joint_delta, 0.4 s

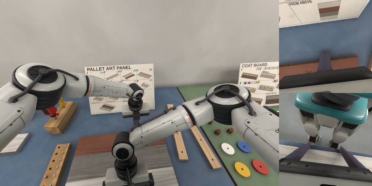R joints 82 0 -115 100 106 -67 85, 190 27 18, -45 -7 -89, -14 99 -1, 128. L joints 92 0 -127 63 -69 59 64, 521 18 16, 0 0 -100, 14 -99 0, 0. Torso joints 376. Base. Head 0 40. Camera 155 0 575, 77 0 -64, 0 -100 0

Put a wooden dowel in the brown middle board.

R514491491486491505473499 L497501506513516515498501 T499 B500500500 E500500
